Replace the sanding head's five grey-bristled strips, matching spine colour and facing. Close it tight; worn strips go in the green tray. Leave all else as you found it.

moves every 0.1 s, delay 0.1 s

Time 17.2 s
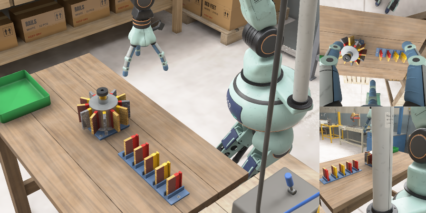C537 R480700586499600500527500404142t500418647i571541647m429541647e557609615

hold
B502498500
B507494500
B514488500
B522481500
B529476500
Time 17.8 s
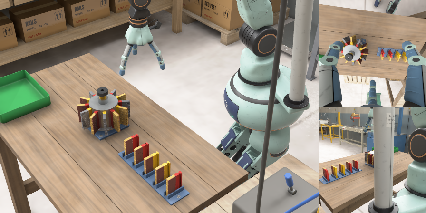C537 R474700589499600500527501404142t500418647i571541647m429541647e551609618

B534471500
B536469500
B540466500
B541465500
B542464499
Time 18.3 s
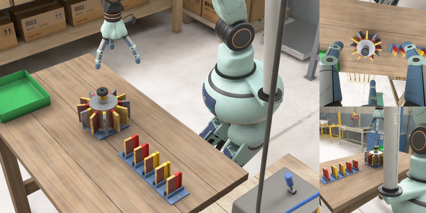C537 R450700600499600500527501404142t500418647i571541647m429541647e526609629

B540466499
B538468500
B533472500
B528476500
B522481500
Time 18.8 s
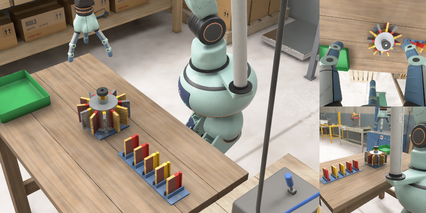C537 R426700611499600500527500404142t500418647i571541647m429541647e503609640

B516486500
B509492500
hold
hold
hold
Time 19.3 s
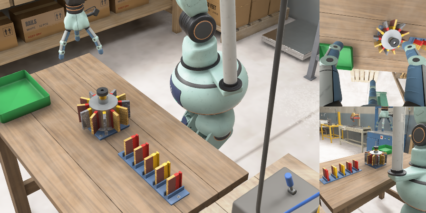C537 R421700614499600500527500404142t500418647i571541647m429541647e498609642

hold
hold
hold
hold
hold
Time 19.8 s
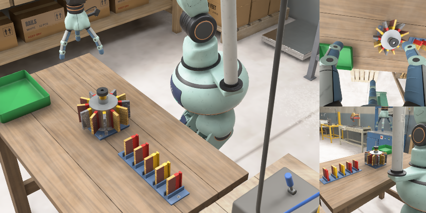C537 R421700614499600500527501404142t500418647i571541647m429541647e498609642

R500499500
Re502506501
R500499500e504511501
Re504516502
R500497500e505517502
Re504519502
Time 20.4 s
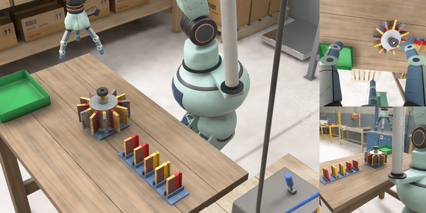C537 R421700614499600500527501404142t500418647i571541647m429541647e500615643

Re504520502
Re504520501
R500500500e503519501
Re502518501
Re502517501
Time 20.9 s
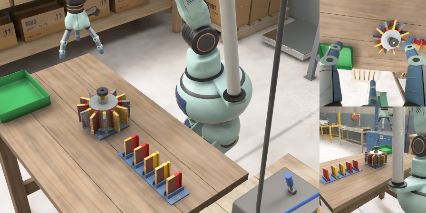C537 R421700614499600500527501404142t500418647i571541647m429541647e502626644

Re501514500
Re500510500
R499501500
hold
hold
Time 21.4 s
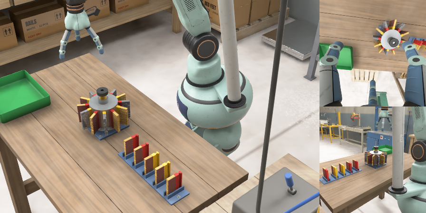C537 R421700614499600500527501404142t500418647i571541647m429541647e502630644

hold
hold
R502502498500508500500t500505500i495497500m505497500
R504504497500518500500t500512500i490494500m510494500
R505506495500530500500i490494500m510494500
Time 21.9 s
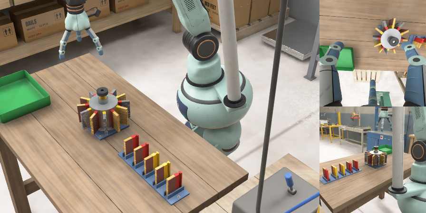C537 R422701613499600500514501401136t500424647i566538647m434538647e503630644

R507507494500540500500t500509499i491495499m509495499
R508508493500546500500t500506500i491495500m509495500
R509508493500548500500t500506500i490495500m510495500
R509509492500551499500t500506500i490494500m510494500
R509509492500551499500t500507500i496498500m504498500
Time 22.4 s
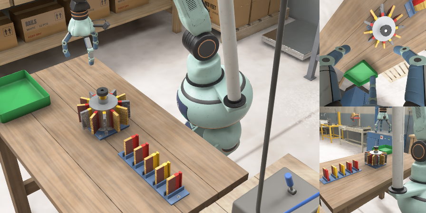C537 R426705610499600501435500424105t500436647i551529647m449529647e504629644

R509509492500550500500t500507500i496498500m504498500
R509509492500549500500t500508500i497498500m503498500
R509509493500550499500t500500501i494496500m506496500
R508509493500551500500t500511500i480488497m520488497
R508509492500550500500t500502500i499500500m501500500
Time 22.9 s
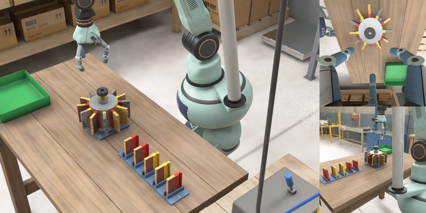C537 R431710605500600501400500507085t500444647i542524646m458524646e506629643

R509508492500551500500t500500499i503502500m497502500
R509508493500550500500t500498500i510506501m490506501
R509508493500550500500
R509509492501551500500t500501500
R509509492501550500500
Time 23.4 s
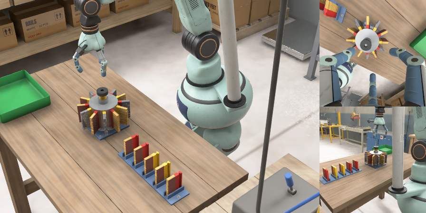C537 R436715601500600500448500585090t500447647i546526647m455526647e507629643

R509509493500549500500
R509509493500550500500
R509509492500551500500
R508509492501549500500
R507510494501542500500
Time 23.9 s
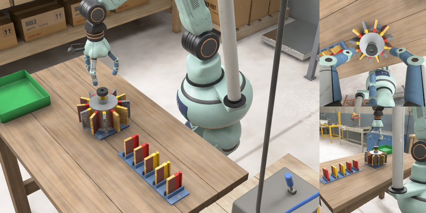C537 R440719597500600500536500593090t500447647i546527647m454527647e508628643

R506515495500532500500
R504524497500519500500
R502532499500508500500
R500531500
R500524501
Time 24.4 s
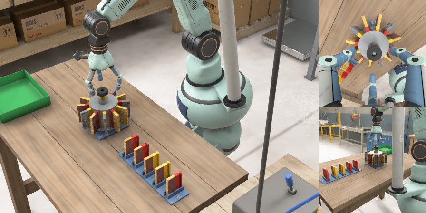C537 R442733596500600500564500577090t500447647i546527647m454527647e504630640

R500513501
hold
hold
hold
R498500501t500512500i490494500m510494500
R496501502
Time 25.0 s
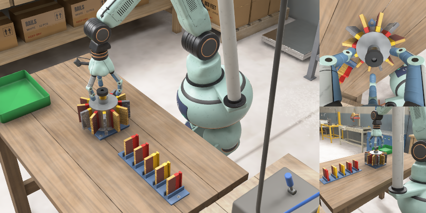C537 R442736596500600500564500577090t500447647i546527647m454527647e503631639

R496501503t500512500i490494500m510494500
R496500502t500512500i490494500m510494500
R497500502t500512500i489494500m511494500
R498500501t500513500i489494500m511494500
Rt500512500i489494500m511494500
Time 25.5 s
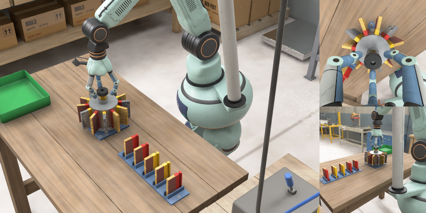C537 R440736597500600500564500577051t500468647i529517647m471517647e502631639

R500500500500499501500t500506500i495497500m505497500
R500500500500498501500t500500499i495497500m501499500
R500500501500496500500t500506497i495497497m507496497
R500500500500489500500t500513495i487492494m515491493
R500500500500480500500t500517493i483489491m521489490
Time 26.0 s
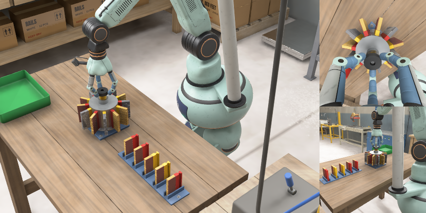C537 R440736597500600500560500580039t500473647i522514647m475514647e502631639

R500500500499465500500t500516494
R500500500499453500500t500513495i487491494m517491493
R500499501500446500500t500515495i485490493m518490492
R500499501500445500500t500516494i483489492m520489491
R500500501500444500500t500518492i481488490m522488489
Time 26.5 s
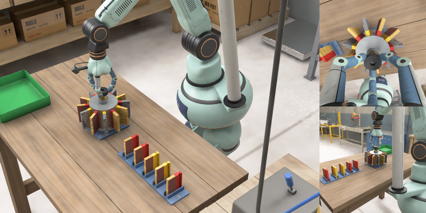C537 R440736597500600500487500599037t500474647i522513646m476513647e502631639

R500500501500444500500
R499500501500443500500
R499499501499444500500m522489490
R499499501499443500500
R499500501500444500500
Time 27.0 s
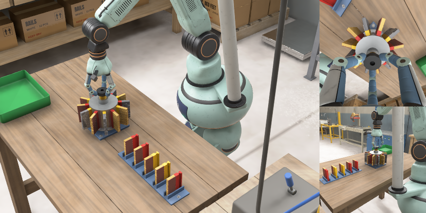C537 R440736597500600499408500538037t500474647i522513646m476513646e502631639

R499499501500443500500
R499499501500444500500
R498500501500445500500
R498500501499444500500
R498499501499443500500
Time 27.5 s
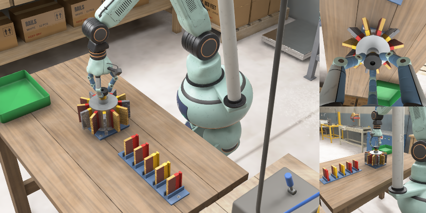C537 R440736597500600500421501439036t500474647i523512646m477514646e502631639

R498499501499443501500m519488490
R498500500500444501500
R498499500500444500500
R498499500500444500500
R498500500499444500500
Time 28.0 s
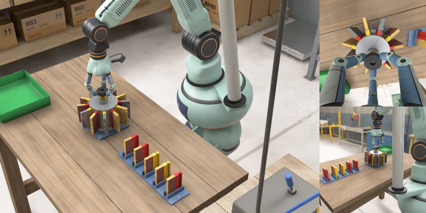C537 R440736597500600501513501401037t500474646i523513646m477514646e502631639

R499499500499444500500
R499499500499443500500
R499500500499443501500
R499499500500445501500
R499499499500446500500t500517493i479488489m520486490
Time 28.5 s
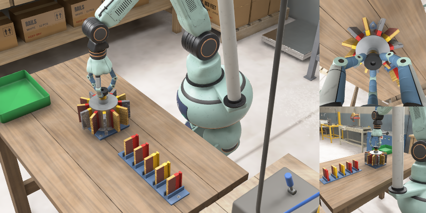C537 R440736597499600500593500462037t500475646i523513646m477514646e502631639

R499500499500448500500
R500499500499460500500
R500499500499473500500
R500500500500486500500t500515495i483489492m518489492
Rt500512496i487490494m515490494
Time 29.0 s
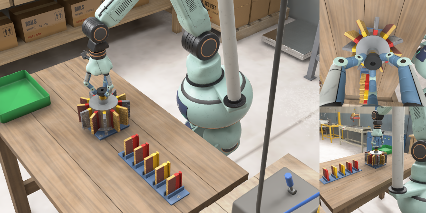C537 R440736597500600500594500534037t500475646i522514646m476514647e502631639

Rm516490493
Rt500514495i486490494m517490493
Rt500511496i488492495m514492494
R500500500500501500500t500504499i496497499m505497499
R500500500500502500500t500499500i501500500m499500500
R500500500500502500500t500497500i503502500m497501500
